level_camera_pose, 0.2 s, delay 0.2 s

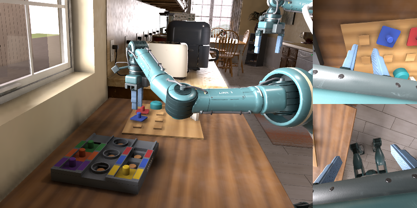R 498 117 1241, 0 100 0, 92 0 40, 110. L -59 319 1000, 1 100 0, 37 0 93, 32. Base. Camera 416, 1 30 95, 100 -4 0
R625529560500600500592500540110 L485580500501600500537500593032 B500500500

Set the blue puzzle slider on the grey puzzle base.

R625529560500600500592500539110 L485587517500600501540499591032
